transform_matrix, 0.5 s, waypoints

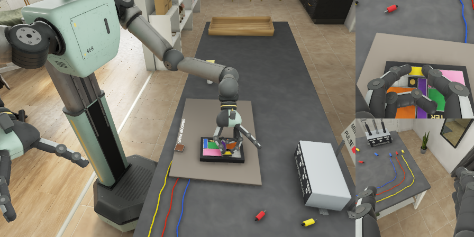R 475 -536 1265, 81 -20 -56, -15 -98 13, 126, tips 0 -75 145, 23 74 147, 0 74 147, -23 74 147. L 711 -70 983, 28 -70 -65, -93 -36 -1, 16, tips 0 21 146, 23 -104 128, 0 -13 146, -23 22 98. Base. Camera 839 -632 1634, -39 65 -66, 89 46 -7
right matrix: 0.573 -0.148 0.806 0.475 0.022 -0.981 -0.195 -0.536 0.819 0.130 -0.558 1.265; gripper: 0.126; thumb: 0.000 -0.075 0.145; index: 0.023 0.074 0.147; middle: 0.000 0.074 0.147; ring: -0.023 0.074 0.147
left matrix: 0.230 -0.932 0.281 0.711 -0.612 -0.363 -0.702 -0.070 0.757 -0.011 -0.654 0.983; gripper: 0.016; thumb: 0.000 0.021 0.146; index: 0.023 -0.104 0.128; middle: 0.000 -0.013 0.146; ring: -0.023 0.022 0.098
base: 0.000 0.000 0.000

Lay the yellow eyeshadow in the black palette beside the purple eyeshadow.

right matrix: 0.573 -0.148 0.806 0.475 0.023 -0.980 -0.196 -0.536 0.820 0.131 -0.558 1.265
left matrix: 0.230 -0.931 0.282 0.710 -0.612 -0.364 -0.702 -0.071 0.757 -0.011 -0.654 0.978; gripper: 0.001; thumb: 0.000 0.015 0.144; middle: 0.000 -0.006 0.143
